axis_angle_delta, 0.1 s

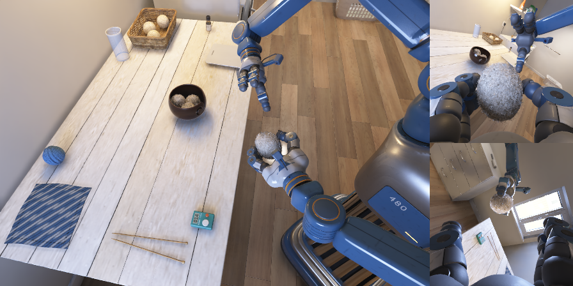R 349 -461 314, 47 86 -21, 52 -7 85, 115, tips 0 -72 116, 15 71 117, -15 71 117. L 421 -322 284, -26 -94 -21, -87 13 48, 52, tips 0 38 116, 15 -37 117, -15 -36 117. Camera 724 -95 811, -30 -49 -82, -83 56 -3

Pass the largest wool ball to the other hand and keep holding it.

done
